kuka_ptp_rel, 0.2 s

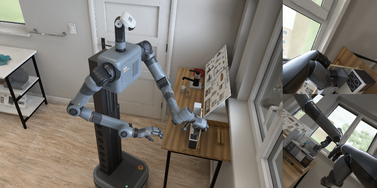R joints -35 26 -30 114 -12 12 16, 398 -109 1034, 61 37 -70, 61 36 71, 63, tips 17 7 124, 27 86 125, 6 86 125, -16 86 121. L joints 36 7 -47 68 -15 -92 58, 616 101 1048, -11 44 -89, -95 -30 -3, 29, tips 17 -22 124, 25 -67 125, 6 -67 124, -14 -43 56. Torso joints 905. Base. Camera 885 -1121 2240, -41 68 -61, 85 53 2

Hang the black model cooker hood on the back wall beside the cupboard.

R: GRIP(63.0)
L: PTP_REL {A1 -0.02, A2 0.02, A3 0.01, A4 0.05, A5 0.00, A6 -0.01, A7 -0.01}
L: GRIP(30.5)
L: SET_thumb({thumb_x 0.7, thumb_y 5.0, thumb_z 0.6})
L: SET_index({index_x 0.0, index_y -4.2, index_z 0.6})
L: SET_middle({middle_x 0.0, middle_y -3.3, middle_z 0.3})
